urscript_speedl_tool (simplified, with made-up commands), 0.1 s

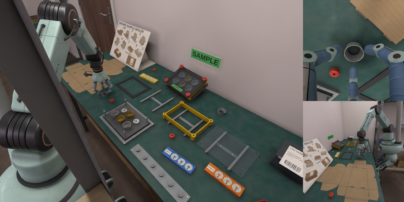R -329 655 878, 0 100 0, 66 0 75, 48, tips 0 -32 146, 28 16 146, -28 16 147. Base. Camera 694, -2 65 76, 100 4 0

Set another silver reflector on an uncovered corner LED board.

speedl(in_tool([-0.004, 0.003, 0.057, 0.00, 0.00, 0.00]), a=5)
rq_move(168)
set_thumb([0.000, 0.000, 0.000])
set_index([0.000, 0.000, 0.000])
set_middle([0.000, 0.000, 0.000])
set_base([0.000, 0.000, 0.00])
